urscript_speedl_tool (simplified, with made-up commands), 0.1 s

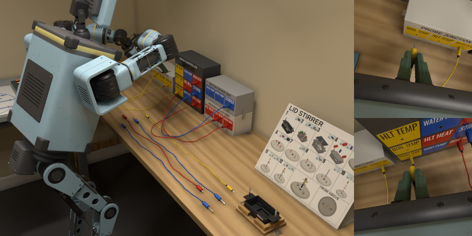R -61 777 2015, 52 81 28, 47 0 -88, 10. L -204 822 2259, 50 80 32, 55 -1 -83, 10. Base. Camera 970, 0 47 88, 100 0 0

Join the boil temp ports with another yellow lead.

right: speedl(in_tool([-0.015, -0.030, 0.174, 0.14, 0.05, -0.07]), a=5)
right: rq_move(254)
left: speedl(in_tool([-0.036, 0.023, 0.214, -0.07, 0.10, 0.15]), a=5)
left: rq_move(255)
set_base([0.000, 0.000, 0.00])
